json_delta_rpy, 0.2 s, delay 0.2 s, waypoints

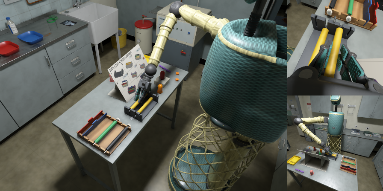R 591 39 78, 11 69 -72, 99 -16 0, 24. Base. Camera 134 951 1105, 30 -65 -70, -91 -42 0

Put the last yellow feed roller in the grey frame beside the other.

{"arm": {"position": {"x": 0.1, "y": 0.6, "z": -22.8}, "rotation": {"roll": 0.5, "pitch": -0.3, "yaw": -0.4}, "grip": 0.00}}
